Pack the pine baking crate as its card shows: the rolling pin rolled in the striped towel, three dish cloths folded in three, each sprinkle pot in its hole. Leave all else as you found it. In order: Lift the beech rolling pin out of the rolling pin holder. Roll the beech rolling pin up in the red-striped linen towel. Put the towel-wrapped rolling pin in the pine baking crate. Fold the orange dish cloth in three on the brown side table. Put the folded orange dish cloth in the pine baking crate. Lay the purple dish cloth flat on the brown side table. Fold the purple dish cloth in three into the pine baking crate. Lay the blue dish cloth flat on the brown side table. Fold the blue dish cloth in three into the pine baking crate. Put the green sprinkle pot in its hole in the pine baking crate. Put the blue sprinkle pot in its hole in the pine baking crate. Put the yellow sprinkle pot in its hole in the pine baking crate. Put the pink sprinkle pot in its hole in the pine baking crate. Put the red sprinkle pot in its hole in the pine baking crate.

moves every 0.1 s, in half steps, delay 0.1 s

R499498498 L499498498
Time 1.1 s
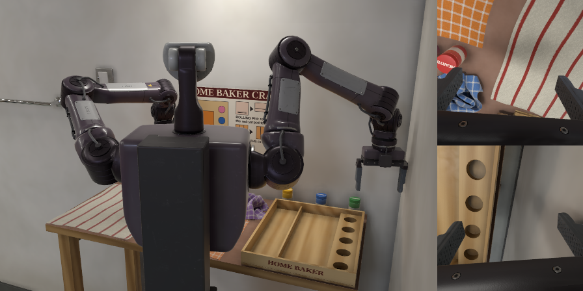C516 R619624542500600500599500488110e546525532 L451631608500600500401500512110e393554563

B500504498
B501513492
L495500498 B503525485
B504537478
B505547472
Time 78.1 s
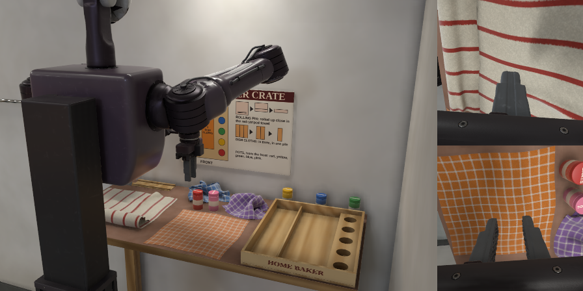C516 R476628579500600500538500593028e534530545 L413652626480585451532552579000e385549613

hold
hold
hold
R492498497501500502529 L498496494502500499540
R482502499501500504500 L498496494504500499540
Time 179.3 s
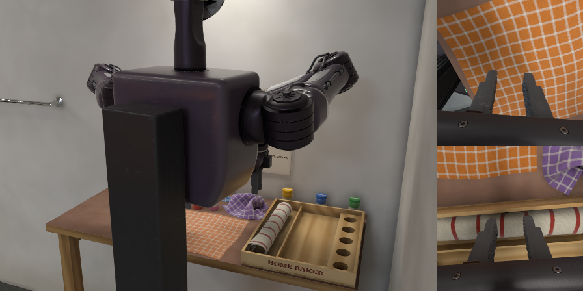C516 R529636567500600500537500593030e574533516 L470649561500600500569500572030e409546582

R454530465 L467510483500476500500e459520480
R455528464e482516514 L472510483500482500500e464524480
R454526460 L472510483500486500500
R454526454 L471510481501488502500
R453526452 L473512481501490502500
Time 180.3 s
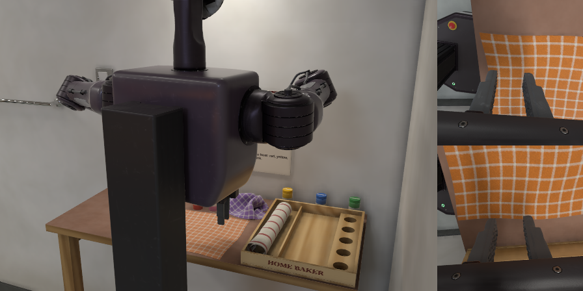C516 R502652545500600500537500593030e563545524 L454656552500600500545500589030e390554570

R469532456e474522510 L488520487500490500500
R476534462 L492524490500490500500
R482538466 L495526493500490500500
R490540474e496542500 L499530496
R494540481e500552496 L499532498500498500500e508514503
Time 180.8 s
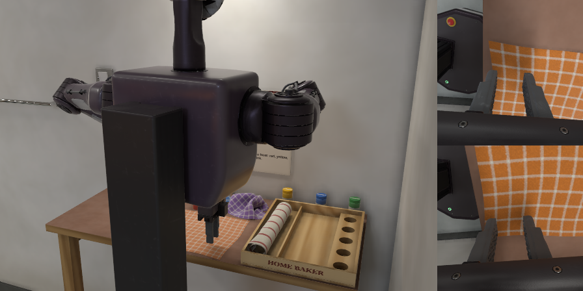C516 R495662535500600500537500593030e557553526 L451663550500600500537500593030e388556568

R497532488e500540496 L501526497
R499520492e497516499 L501516497
R500508496e500504500
hold
hold
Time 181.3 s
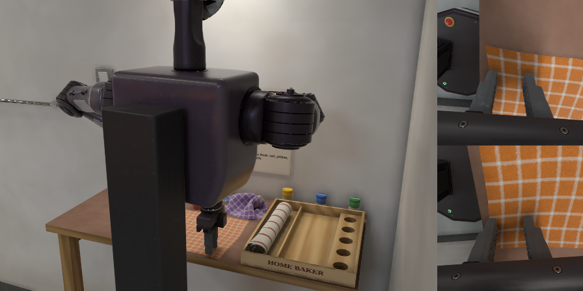C516 R494668533500600500537500593030e557561526 L451668550500600500536500593030e390559570

L501500497
L501500497
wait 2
L503498497
L505498496
hold
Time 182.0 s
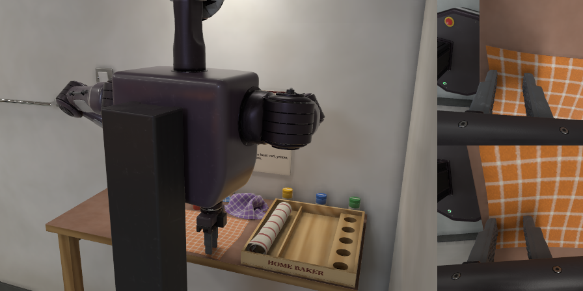C516 R494668533500600500537500593030e557561525 L451668550500600500536500593030e390559570

hold
hold
R499500498
R499502498 L499502498
R500504496 L501504497
R501504497 L501504497
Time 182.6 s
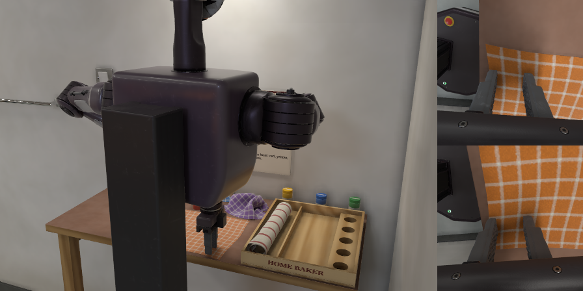C516 R494669533500600500537500593030e556561526 L451669550500600500536500593030e390559570

R501504497 L501504497
R501504497
R501504497 L499502498
R501504497 L499502498
hold
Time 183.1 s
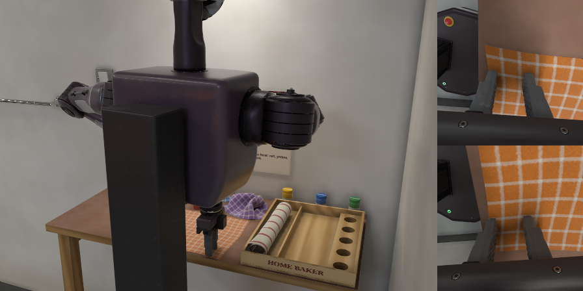C516 R494670533500600500537500593030e556562525 L451670550500600500536500593030e391560570

L501502497
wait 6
L501502497
R501502497
hold
hold
R502502499500500500495 L501502497500500500495
R503504501 L503502501
R501502504 L503502503
R502502506502500499504 L504502505
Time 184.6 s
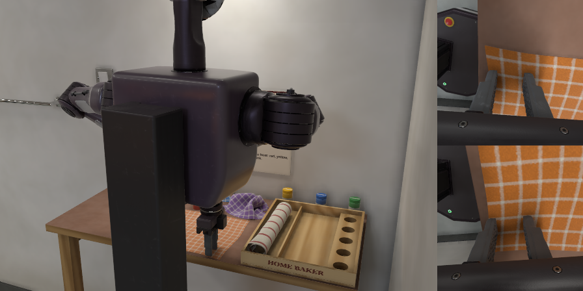C516 R494670533500600499537501593029e556562525 L451670550500600500536501593030e391560571

R504504505502500499504 L503502507
R505504507500500500504 L503502507
R505504507500500500504 L502502506
R505502507502500499504 L505502507
R505502507502500499504 L505504507502500499495
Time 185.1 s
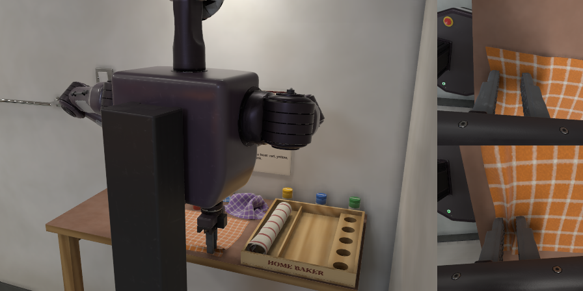C516 R494670534500600499536501593014e557562525 L452670552500600499536501593025e391560571

R504504505500500500504 L503502507
R503504503500500500504 L502502506500500500495
R503504501502500499504
R503504501502500499504 L503502501502500499495
hold
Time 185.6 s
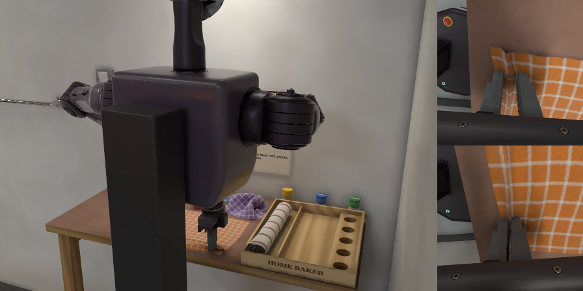C516 R495670536500600500536500593002e557562525 L452670553500600499537501593015e392560571

L500504500500500500497
hold
L501502502502500499497
hold
R504502499
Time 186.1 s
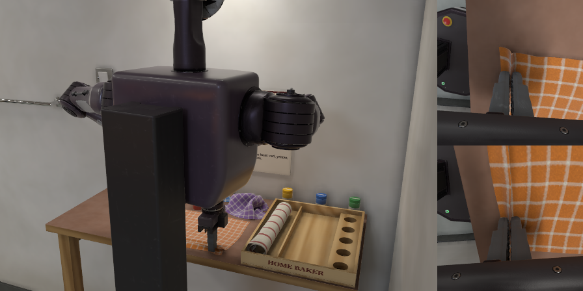C516 R495670536500600500536500593002e556562525 L452670553500600500537500593002e391560571

hold
hold
L502502499501500502504
hold
R502498499 L502498499
R503490501 L503490501
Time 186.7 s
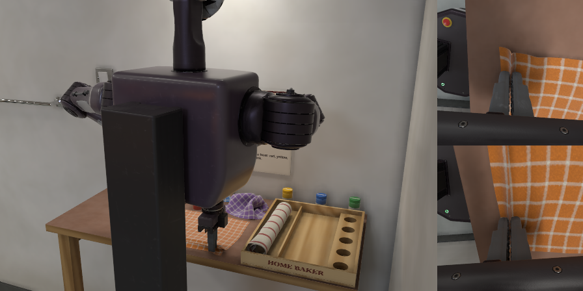C516 R495670536500600500536500593002e557562525 L452670553499600500537500593002e392560572

R503482503 L501482504
R506478504501502502500 L504476505
R507476506 L505474507
R509474512 L507474512
R510476515 L509476516
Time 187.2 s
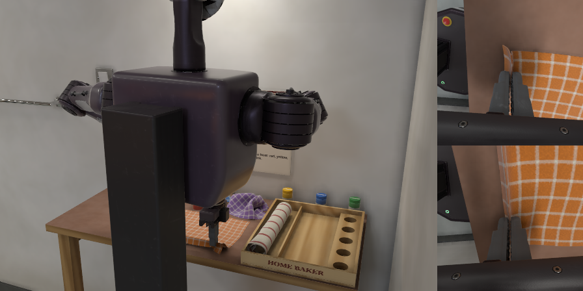C516 R496665537499600500537500593002e559559525 L453665555500600500537500593002e391558571

R511480517 L509480518
R513486521 L513484521
R515490522 L513490523
R515492522 L512494525
R514496524 L512496525
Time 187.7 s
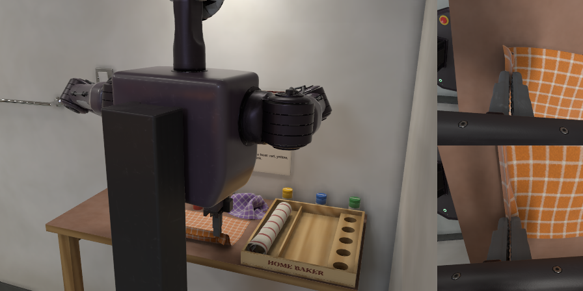C516 R499660543499600500537500593002e561555525 L456660561500600500537500593002e392557572

R514502524 L512500523
R515506522e496494501 L512506523
R515510522 L512510523
R515512520 L511512522
R513516516 L510514520
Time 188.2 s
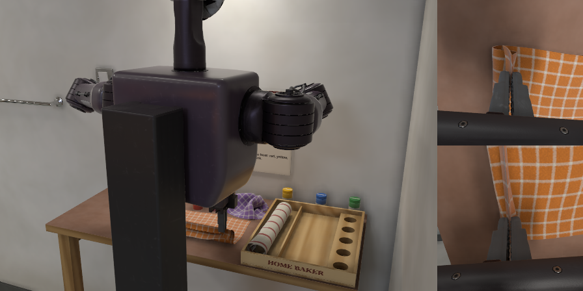C516 R503661551499600500537500593002e561554525 L460661568500600500537500593002e395557574

R510516515 L509516516
R510516513 L506518515
R508514510 L504514509e514500509
R506510504 L501510504
R504506499 L501504502
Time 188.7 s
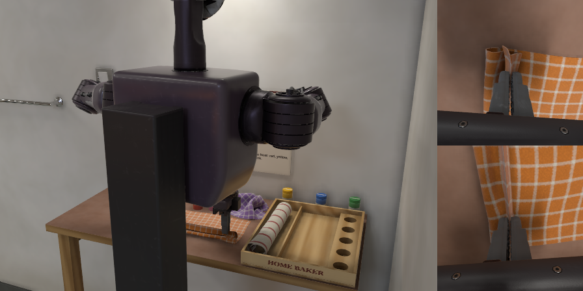C516 R505666556499600500537500593002e561557525 L462666573500600500537501593002e399558577

hold
hold
hold
R502500495499500498528 L499500498500500500528
hold
hold
